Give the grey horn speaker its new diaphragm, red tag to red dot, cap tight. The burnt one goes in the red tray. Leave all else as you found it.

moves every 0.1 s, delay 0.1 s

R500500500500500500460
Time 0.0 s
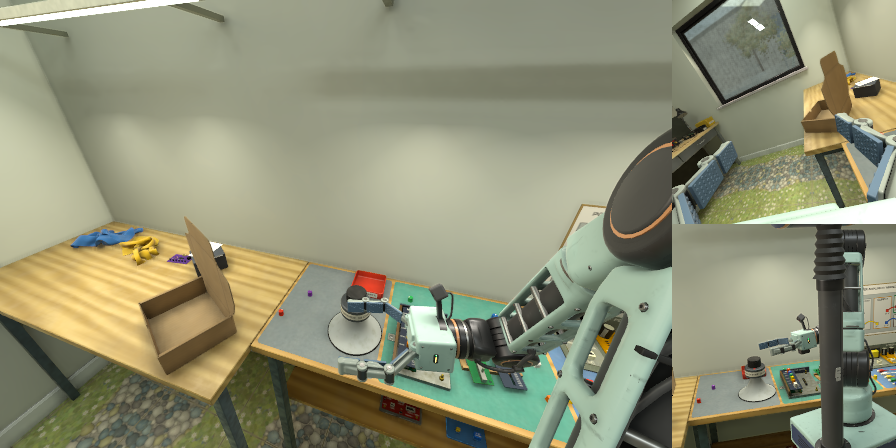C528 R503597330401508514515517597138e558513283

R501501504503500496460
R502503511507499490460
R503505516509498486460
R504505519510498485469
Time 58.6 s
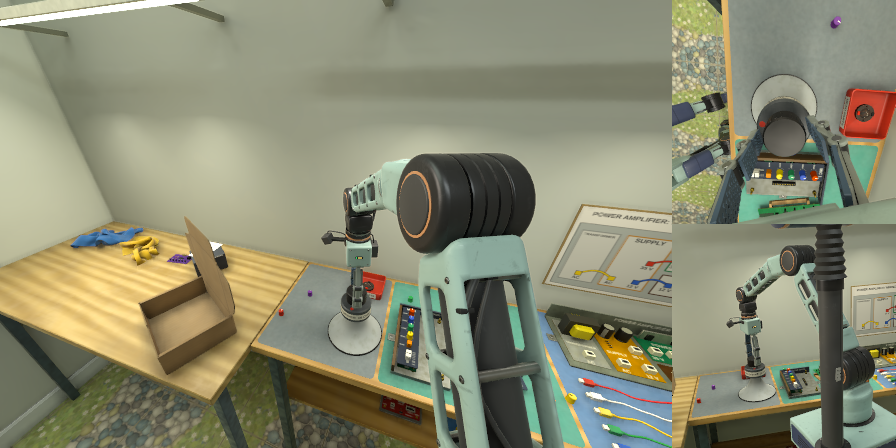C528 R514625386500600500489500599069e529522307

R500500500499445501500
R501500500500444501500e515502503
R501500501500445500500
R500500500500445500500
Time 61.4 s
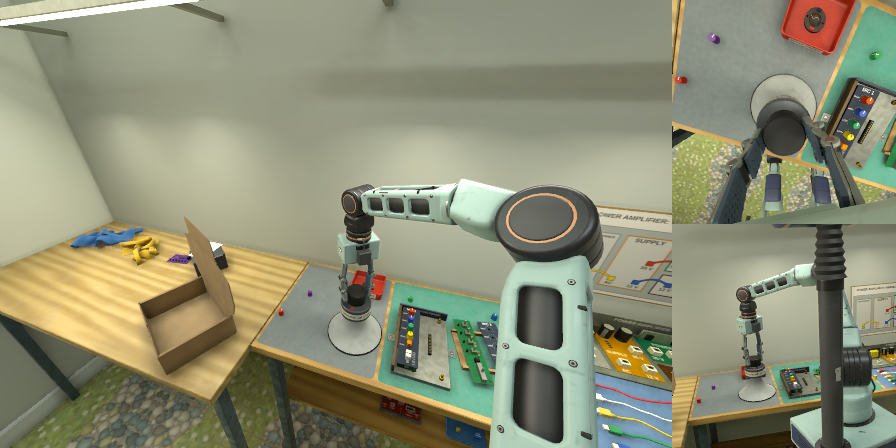C528 R514625386500600500596500529057e564536316

R500501500500547500500
R499501500501553500500
R499501500501554500500
R499501500500555500500
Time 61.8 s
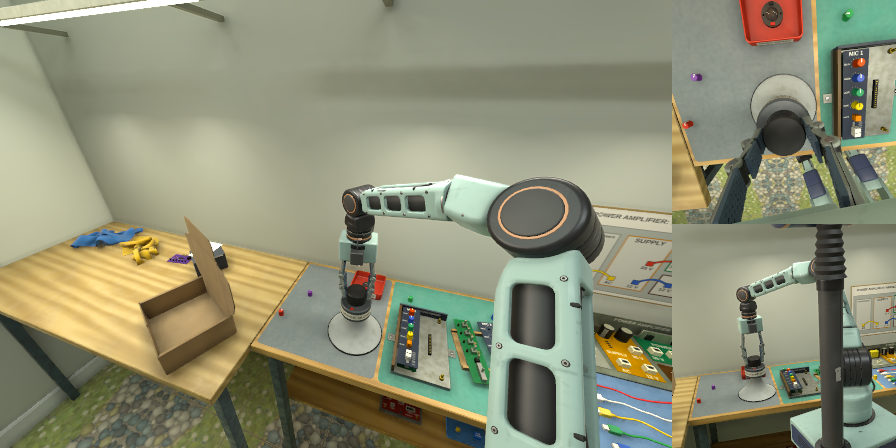C528 R514625386500600500597500474057e559533315

R499501500500555500500e487492496
R499501500500555500500
R499501500500556499500
R498501500501556499500
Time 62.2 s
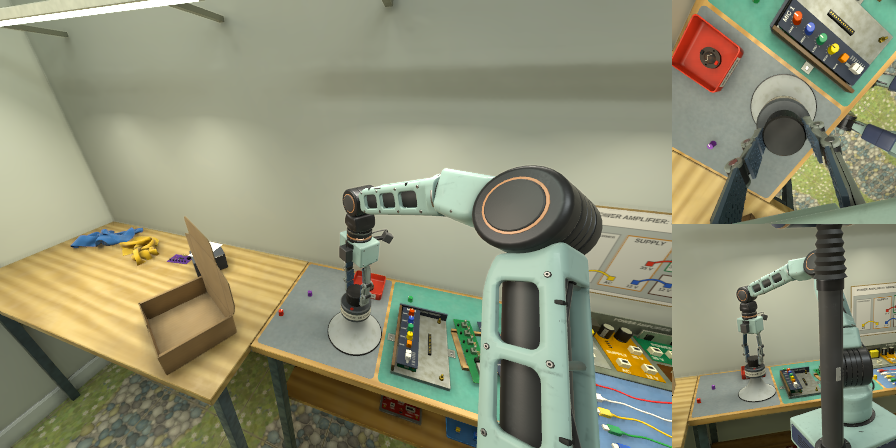C528 R514625386500600500546500411057e553529313

R498501500501555499500
R498501500500554500500
R498501500501554500500
R498501500501555500500
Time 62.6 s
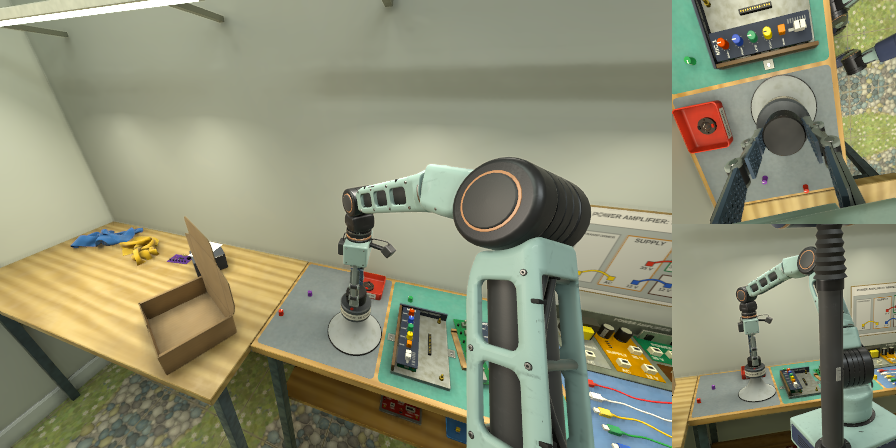C528 R514625386500600500464500407057e546526311

R498501500501555500500e490497497
R498501500501555499500
R498501500501555499500
R498501500501555499500
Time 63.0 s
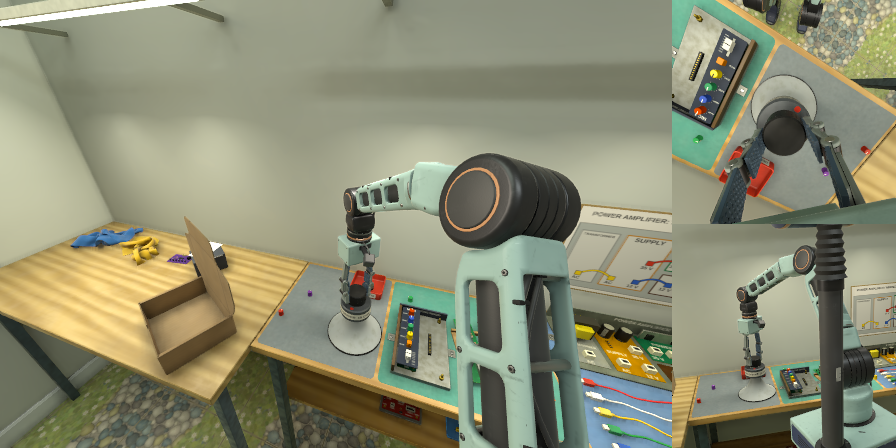C528 R514625386499600500407499464057e541524309

R498501501500555499500
R498501501500555499500
R498501500500555499500
R498501500500556499500
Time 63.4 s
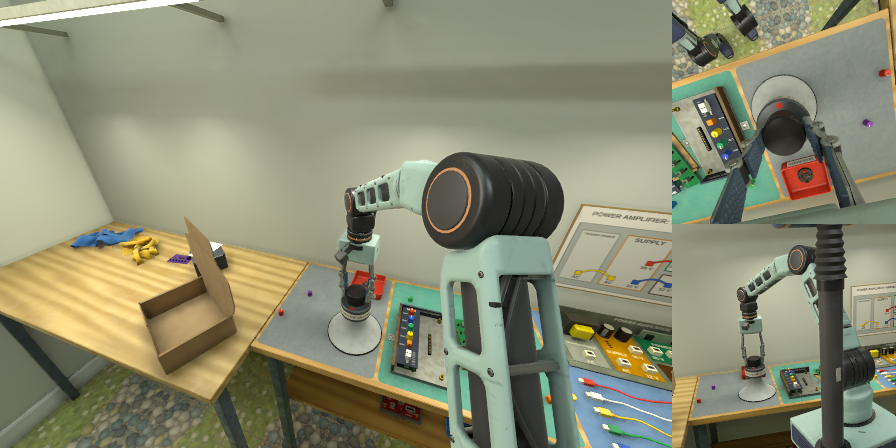C528 R514625386499600500410499544057e536523308

R498501500500555499500
R498501500500555499500
R498501500500554499500
R498501500500555499500e490501500
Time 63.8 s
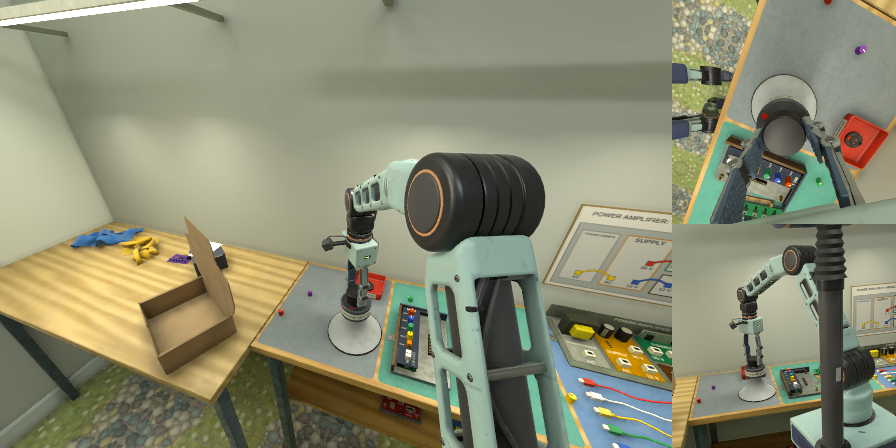C528 R514625386499600501473499596057e530522307

R498501500500556499500
R498501500500555500500
R498501500500550500512
R498501500500532500500
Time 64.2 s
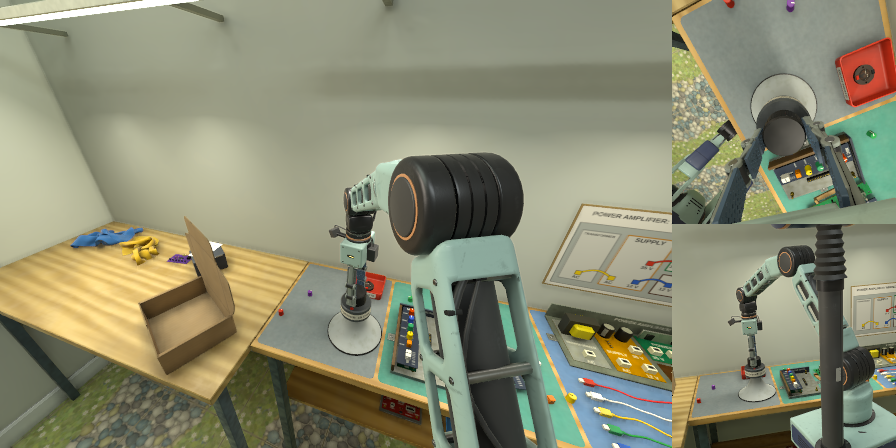C528 R514625386500600500553500585057e526522306

R500500499500508500500
R501500499500479500500
R501500500500456500500
R501500500500446500500
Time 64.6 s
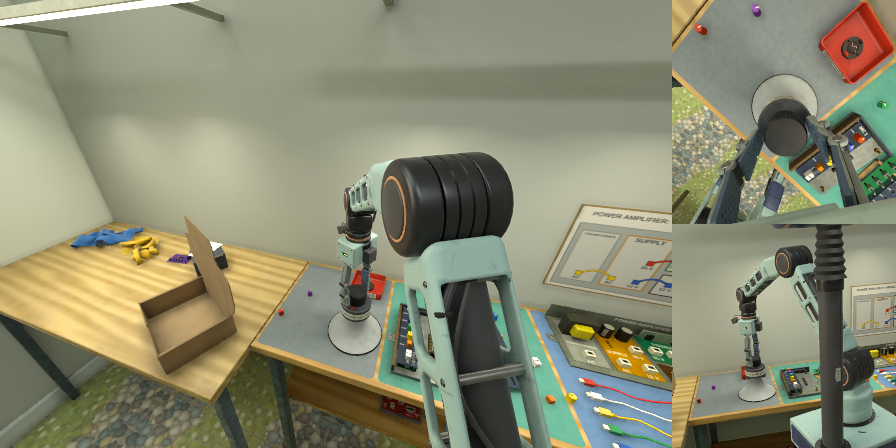C528 R514625386500600500566500575069e525522306

R500500500499446500500
R500500500499445500500
R500501500500445500500
R501500500500444501500
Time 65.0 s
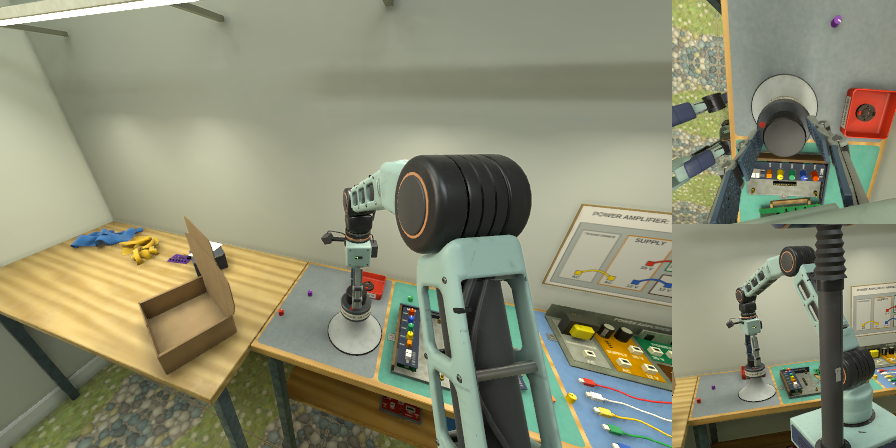C528 R514625386500600500490500599069e529522307

R500499500499445501500e515501503
R500500500499445500500
R500500500500444500500
R500500500500445500500
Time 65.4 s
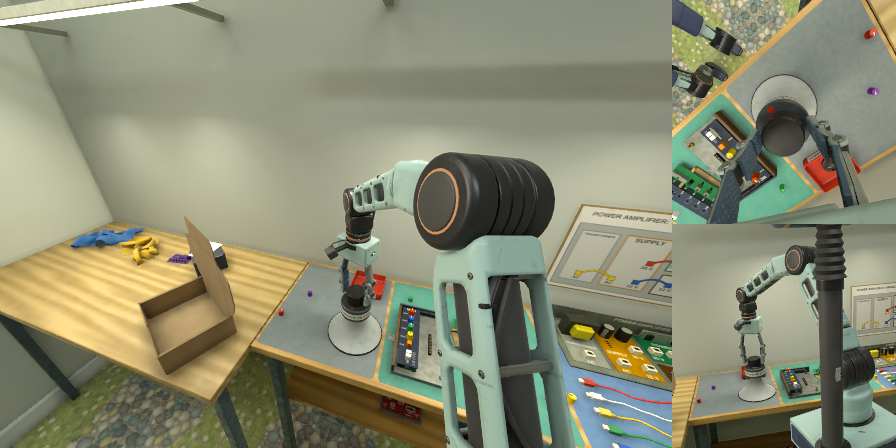C528 R514625386500600500419500559069e535523308

R501500500499445500500
R500500500499445500500
R500500501500446501500
R500500500500446501500e516504504
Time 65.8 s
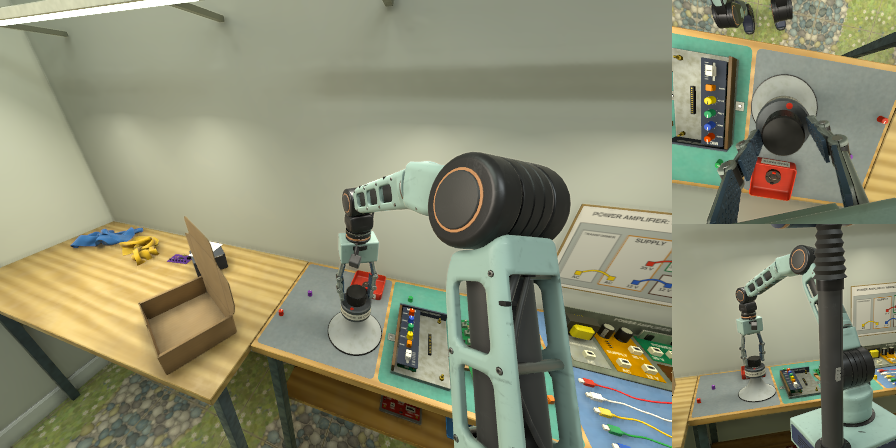C528 R514625386500600500402500479069e539524309

R501500500500444500500
R500500500499445500500
R499501500499444500500
R500501501500446500500
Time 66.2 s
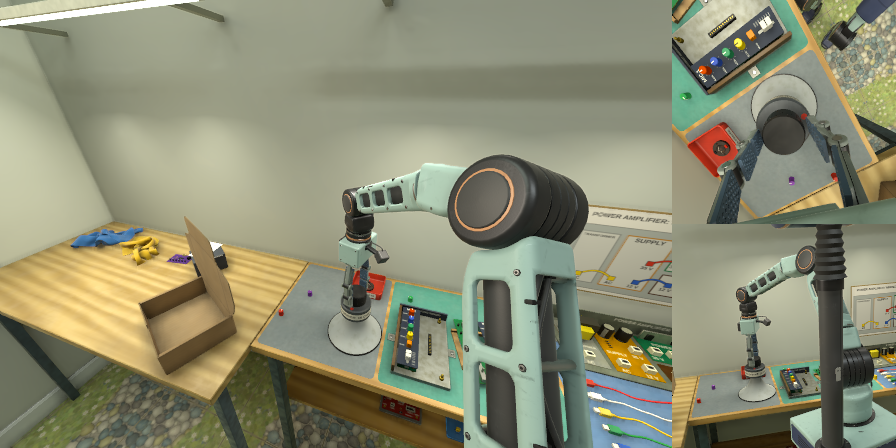C528 R514625386500600500451500413069e546525310

R501500500500446500500
R501500500500445500500
R500500500499446500500e517509505
R500500500499445500500
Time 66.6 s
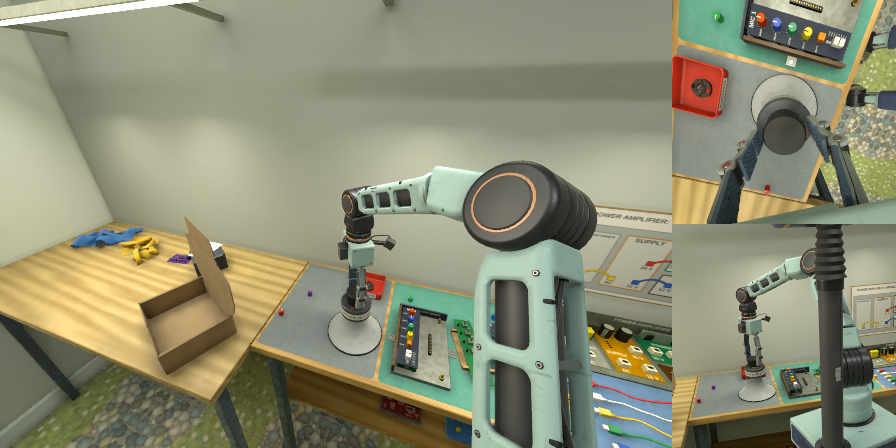C528 R514625386500600500530500405069e551528312

R501500500500444501500
R500500500500445501500
R500500500500445500500
R500500500499445500500
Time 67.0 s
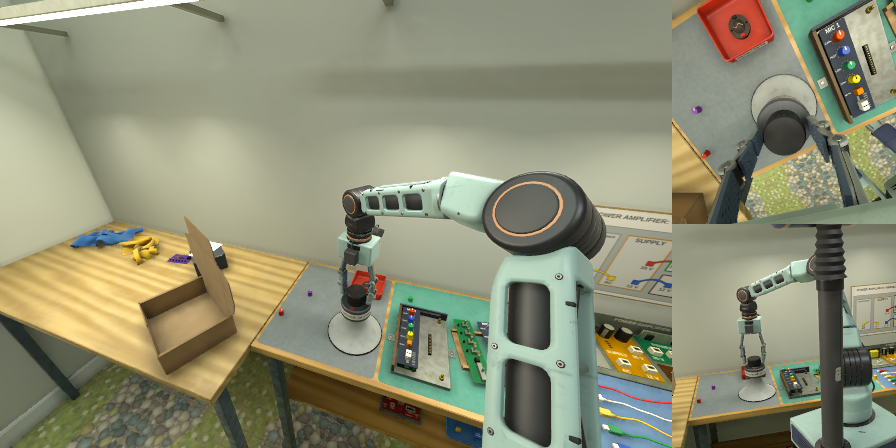C528 R514625386500600500591500459069e558532314

R500500500499448500476e515513507
R500500500500467500500
R500500500500489500500
hold
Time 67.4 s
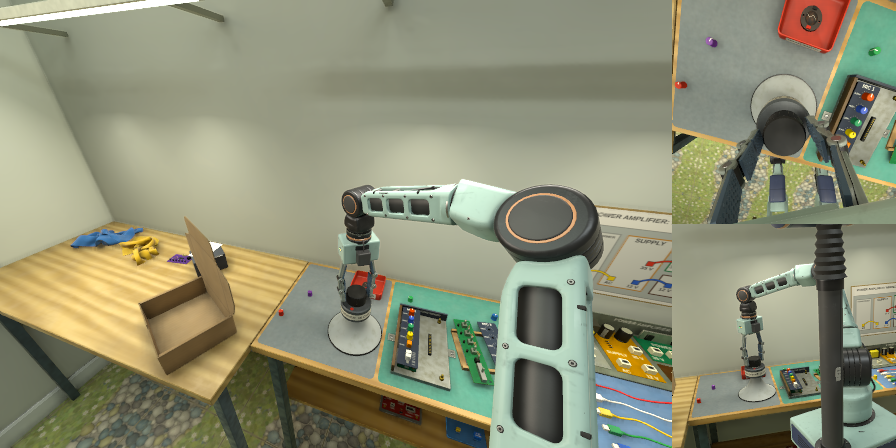C528 R514625386500600500596500527064e564536316

hold
R500500500500500500500
hold
hold
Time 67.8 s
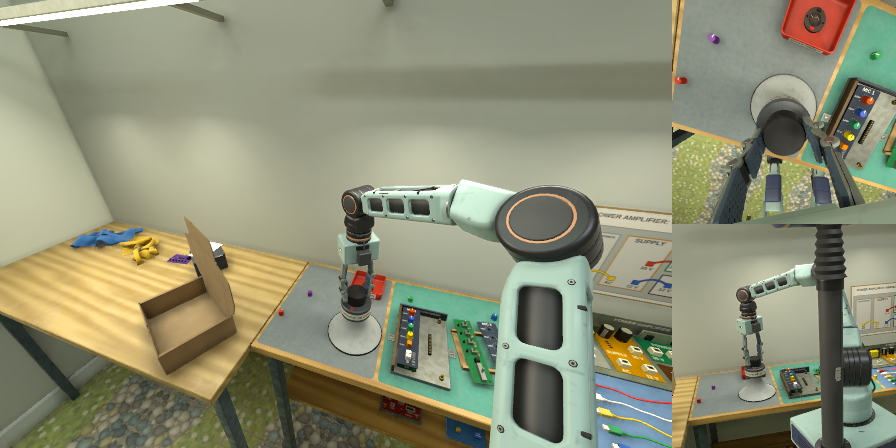C528 R514625386500600500596500528056e564536317

R500501500500523500500
R500501500500547500500
R499501500500555500500
R499501500501555500500
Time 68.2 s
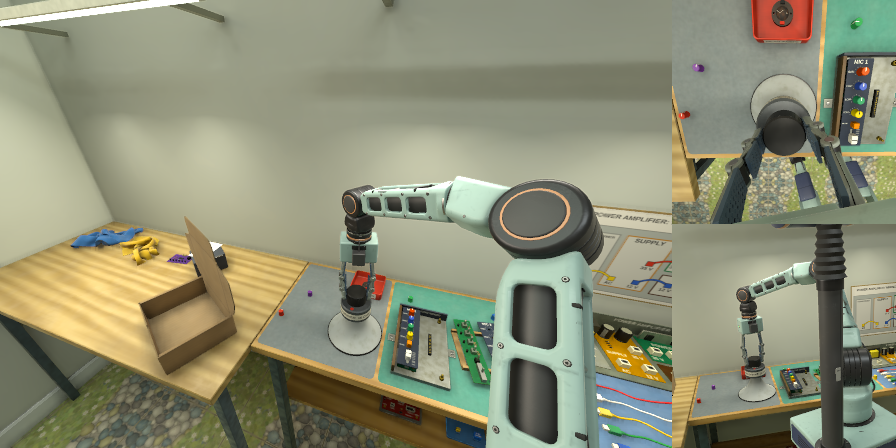C528 R514625386500600500599500484056e561534316

R499501500501555500500
R499501500500555500500
R499501500500554500500e487493496
R498501500501555499500
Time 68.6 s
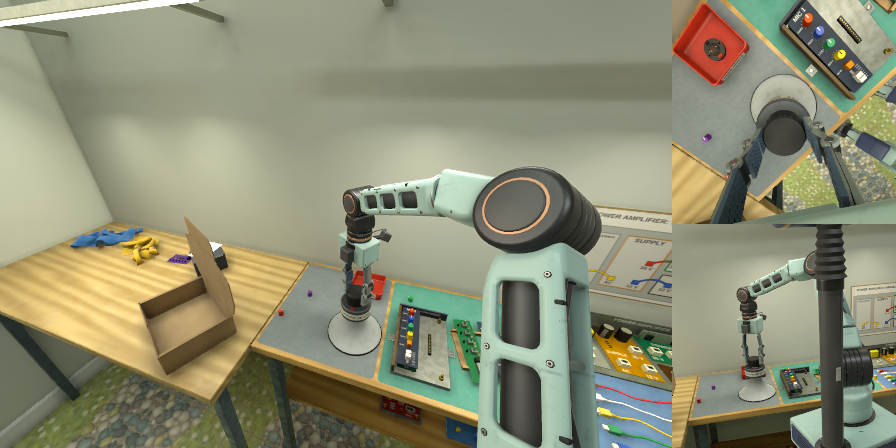C528 R514625386500600500555500416056e554530313

R498501500501556499500
R498501500501555500500
R498501500501554500500
R498501500501555499500
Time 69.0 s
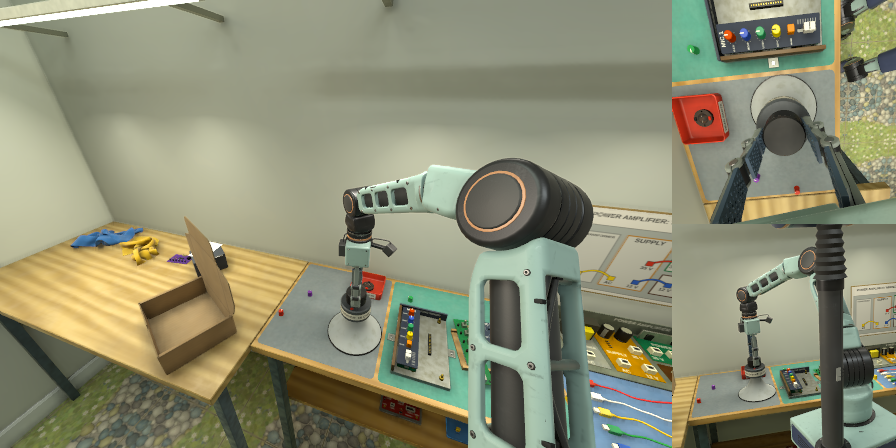C528 R514625386500600500474500403056e548526311

R498501500501555499500e488496497
R498501500501555499500
R498501501501555499500
R498501501501556499500
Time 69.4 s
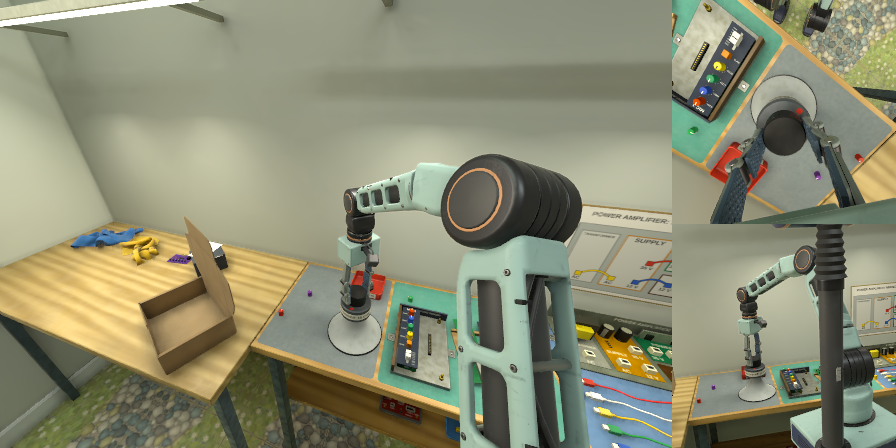C528 R514625386499600499411499454056e543525310

R498501501501555499500
R498501501501555498500
R498501501500555498500
R498501501500554499500
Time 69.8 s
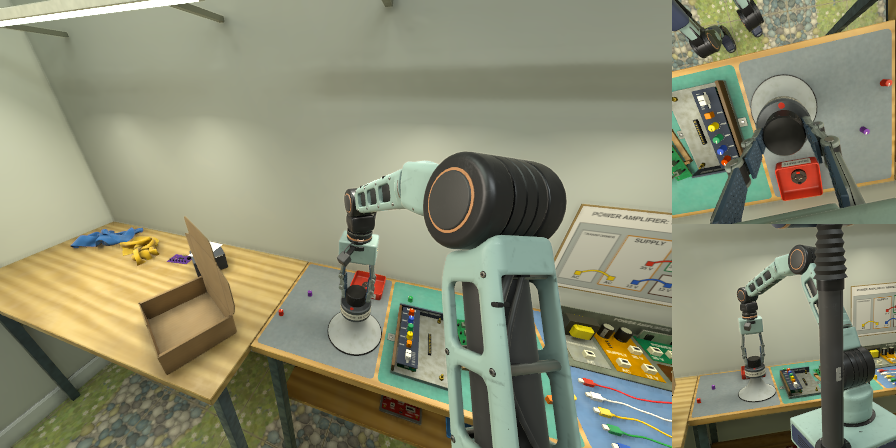C528 R514625386499600500407499535056e537523308

R498501501500555499500
R498501500500556498500
R498501500500554498500
R499501500499555499500e491501500
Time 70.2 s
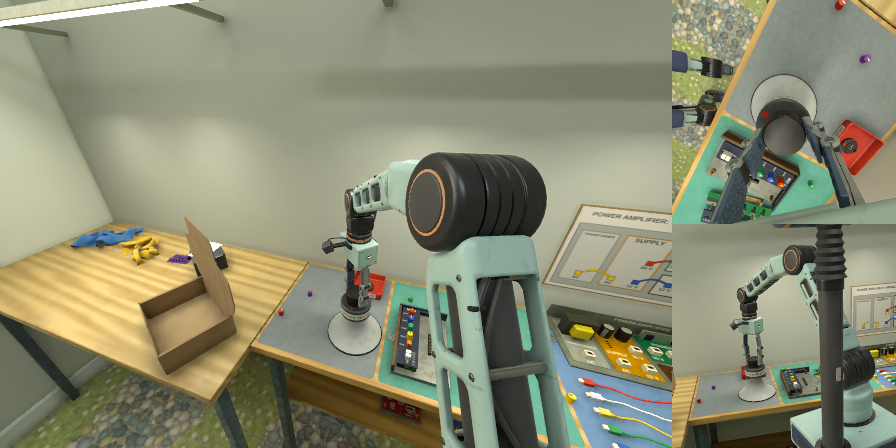C528 R514626386500600501464499593056e531522307

R499501500500554500500
R499501500500555500500
R499501500500555500500
R499501500500551500512
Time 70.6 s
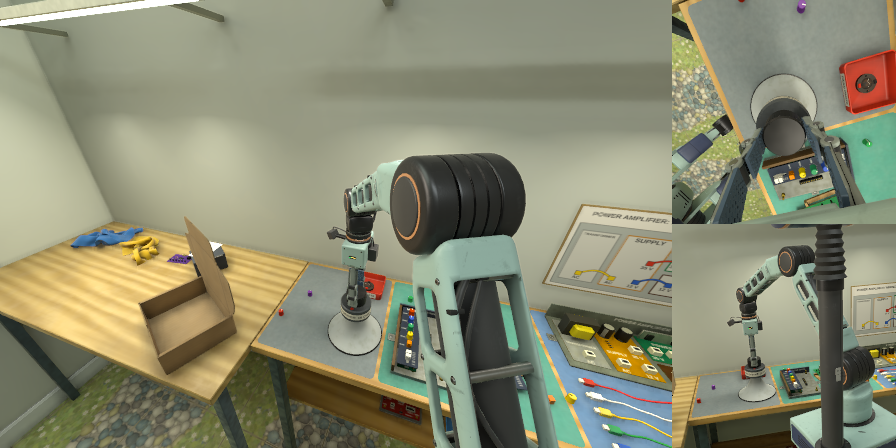C528 R514626386500600500544500590056e527522306

R498501499500533500500
R500501499500509500500
R501499500500480500500
R501500500500458500500
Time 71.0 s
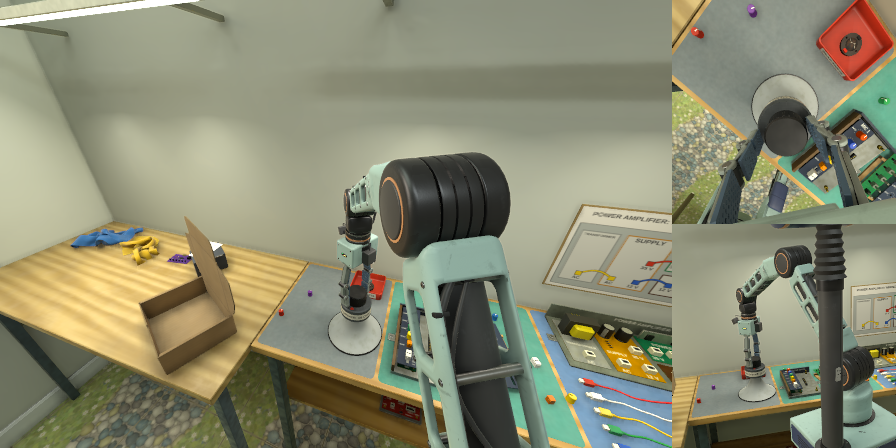C528 R514626386500600500571500570069e524522306

R500500500500449500500
R500500500500447500500
R501500500499446500500
R501500500499447500500
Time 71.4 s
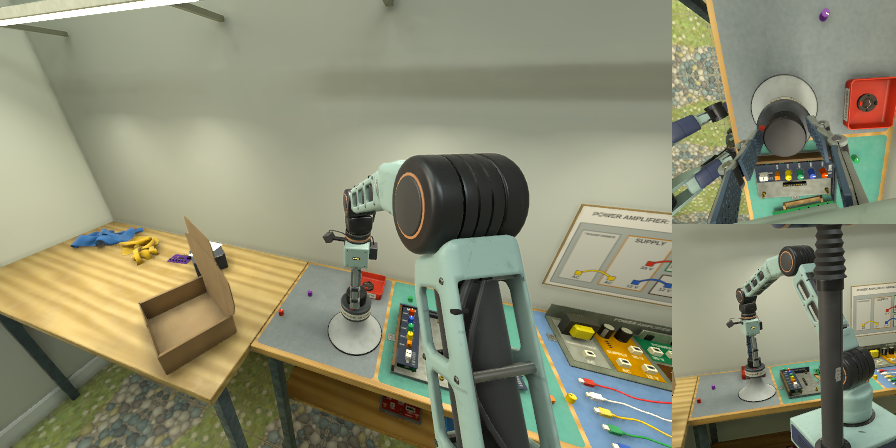C528 R514626386500600500503500600069e528522307

R500500501499447501500
R500500500500448501500e515501502
R500500500500448500500
R500499500500447500500
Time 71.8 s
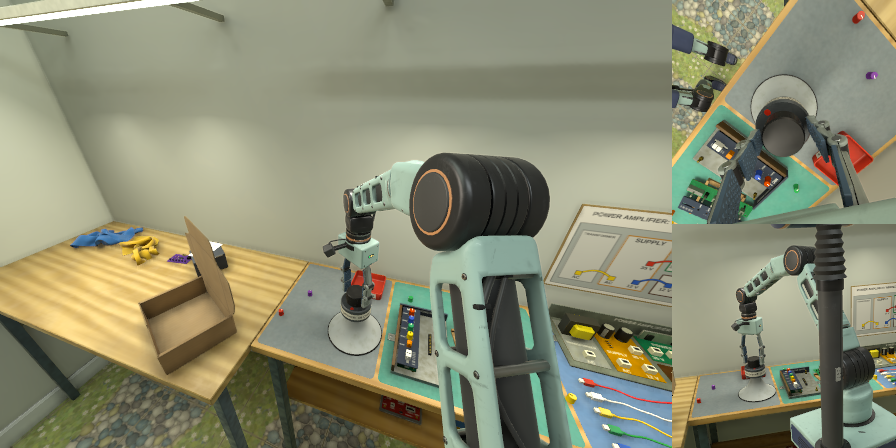C528 R514626386500600500431500572069e533523308

R500499500499447500500
R501500500499447500500
R500500500500446501500
R500500500500451501476
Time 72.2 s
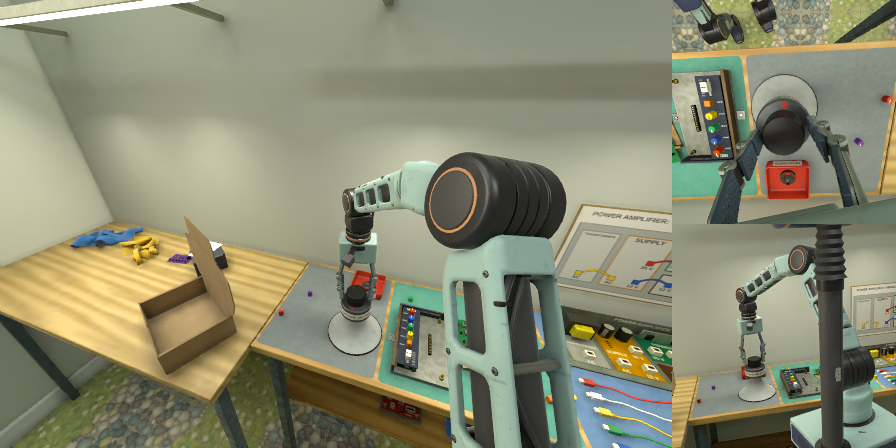C528 R514625386500600500400500500069e538523309

R500500500500469500500
hold
R499500500500498500500
hold
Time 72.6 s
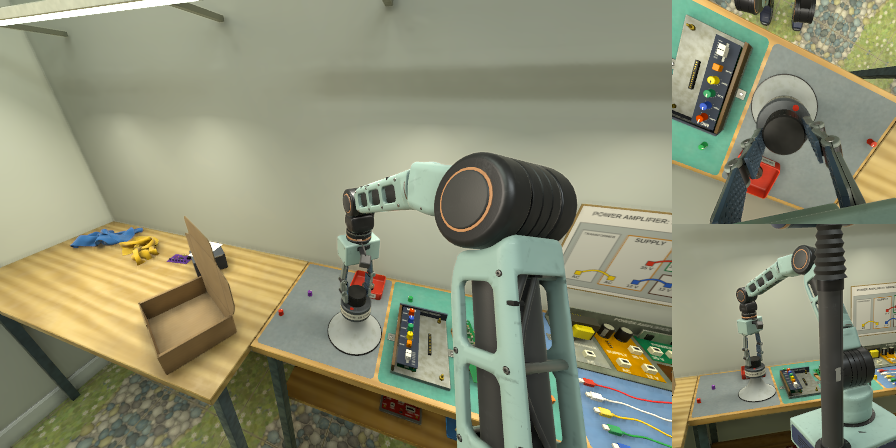C528 R514625386500600500407500463058e541524309

hold
R499501500500520500500
R499501500500540500500
R499501500500547500500
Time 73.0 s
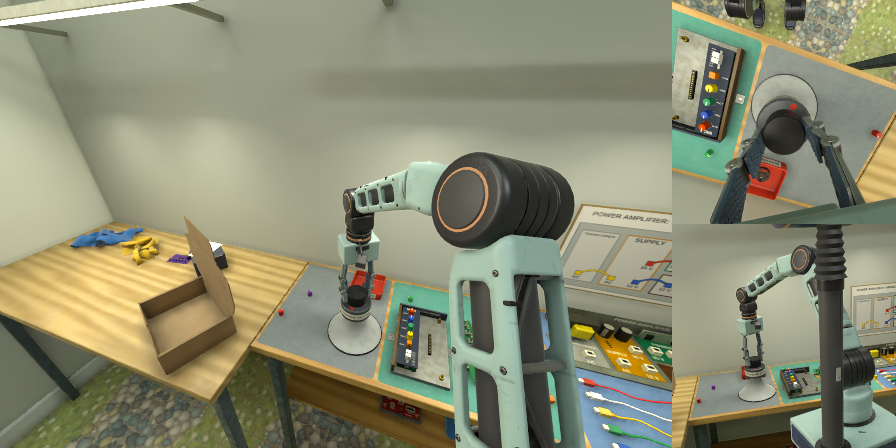C528 R514625386500600500402500482057e540524309

R498501500500547500500e492499499
R498501500500547500500
R498502500500547500500
R498502500500547499500
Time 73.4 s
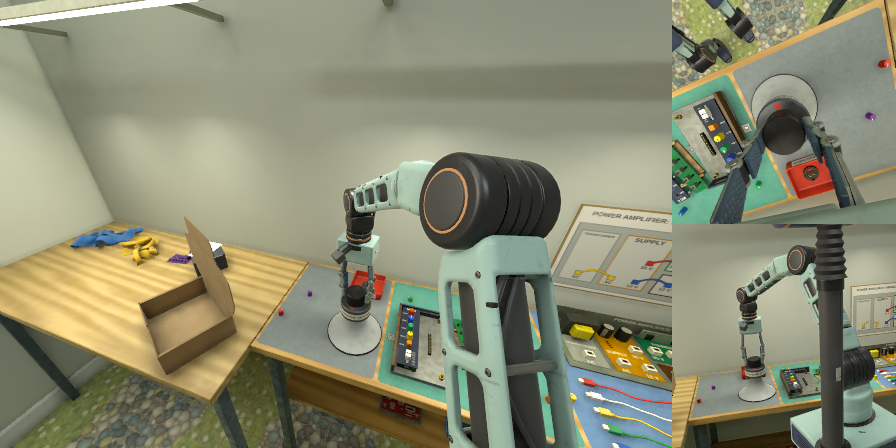C528 R514625386500600500414500550057e536523308

R498502500500547499500
R498502500501547500500
R498502500500544500500
R498502500500533500500
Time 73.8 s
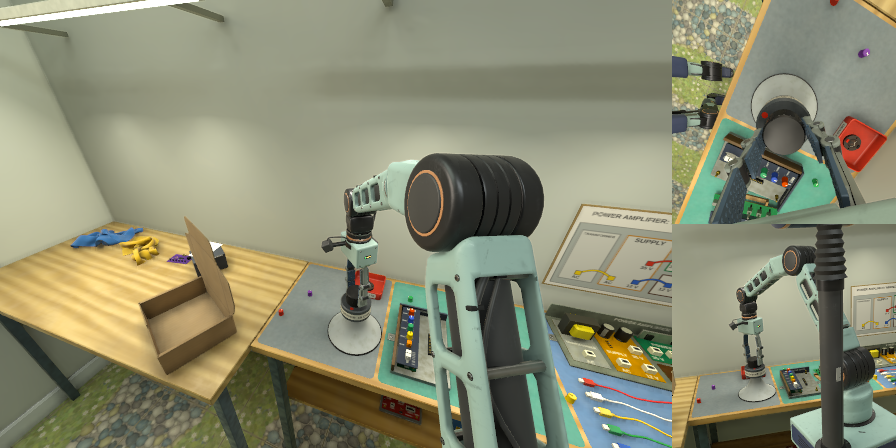C528 R514625386500600500467500594057e531522307

R498502500500520500500
R498502500500515500500
R498502500500513500500
R498502500500513500500
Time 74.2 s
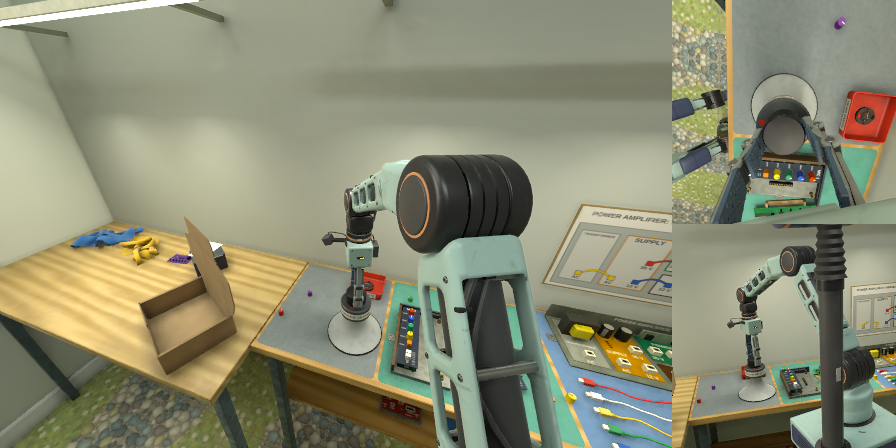C528 R514626386500600500498500600057e529522307

R498502500500513500500
R498502500500511500500
R498502500500507500500
R498502500500505500500
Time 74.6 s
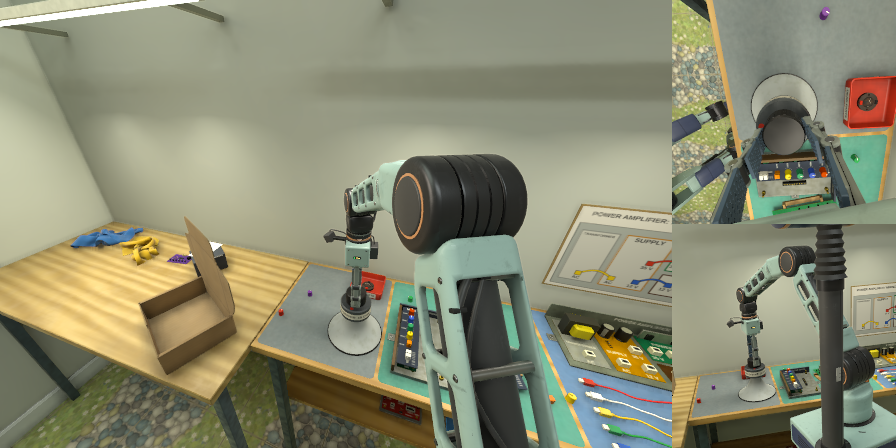C528 R514626386500600500514500599057e527522307

R498502500500505500500
R498502500500506500500
R498502500500506500500
R498502500501505500500
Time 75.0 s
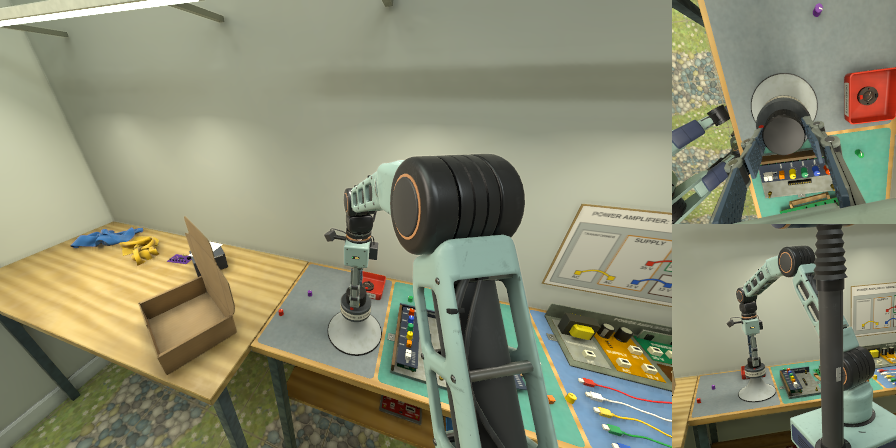C528 R514626386500600500521500598057e527522307

R498502500501505500500
R498502500500505500500
R498502500500505500500
R499502500500506501500
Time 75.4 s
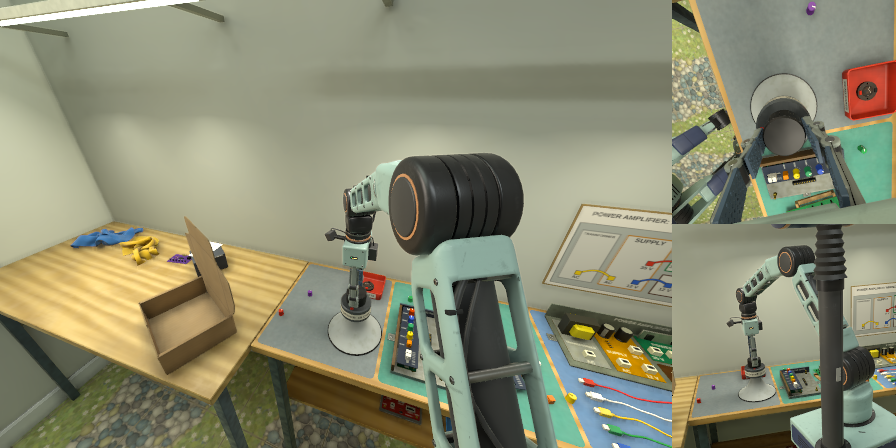C528 R514626386501600500527499596057e526522307

R499502500500506501500
R500500500500500500500
hold
hold
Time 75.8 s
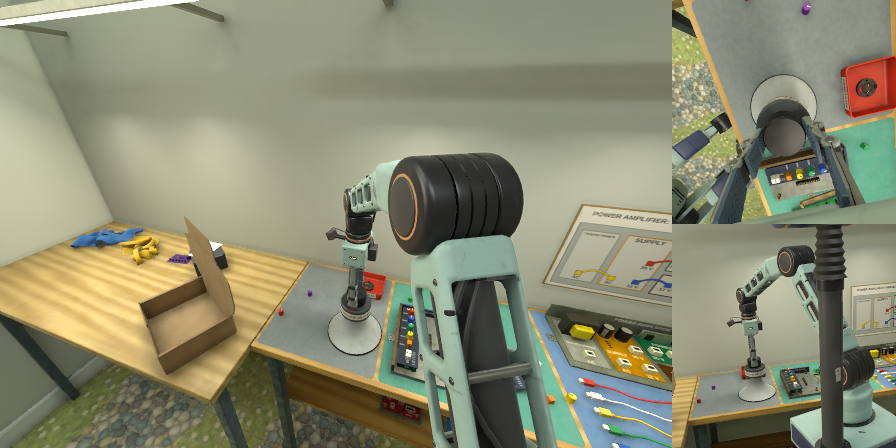C528 R514626386500600501530499595057e526522306

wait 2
R500500500500501500500
R500500500500503500540
R500500500500503500540
R500500500500502500540
R500499500
